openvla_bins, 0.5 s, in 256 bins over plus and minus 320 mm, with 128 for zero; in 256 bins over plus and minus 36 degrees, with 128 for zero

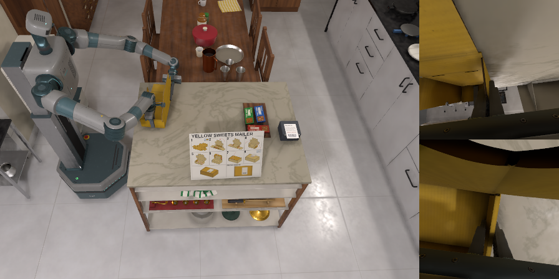R -371 -99 2028, -3 56 83, -8 82 -56, 15. L -277 -284 2137, -10 99 -13, 100 10 0, 3. Base. Camera 1637, 3 -57 -82

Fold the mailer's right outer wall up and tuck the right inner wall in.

128 129 129 128 128 127 8 128 128 128 128 128 128 0 128 128 128
